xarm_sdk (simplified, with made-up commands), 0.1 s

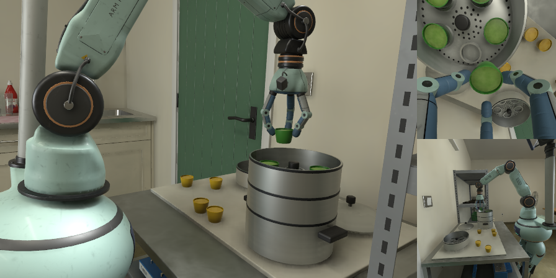R 467 -96 267, 0 0 -100, -7 100 0, 53, tips 0 -33 146, 25 17 148, -36 21 147. Base. Camera -121 -662 394, 53 83 -19, 85 -53 3
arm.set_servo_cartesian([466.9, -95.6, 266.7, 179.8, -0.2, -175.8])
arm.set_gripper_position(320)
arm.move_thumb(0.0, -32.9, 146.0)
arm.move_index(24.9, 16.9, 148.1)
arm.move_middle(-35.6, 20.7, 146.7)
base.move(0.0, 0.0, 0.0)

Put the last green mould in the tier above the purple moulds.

arm.set_servo_cartesian([473.7, -121.2, 245.7, 179.8, -0.2, -171.3])
arm.set_gripper_position(233)
arm.move_thumb(0.0, -29.1, 145.1)
arm.move_index(22.1, 12.7, 147.0)
arm.move_middle(-35.3, 20.6, 146.6)
base.move(-0.1, 0.1, 0.0)
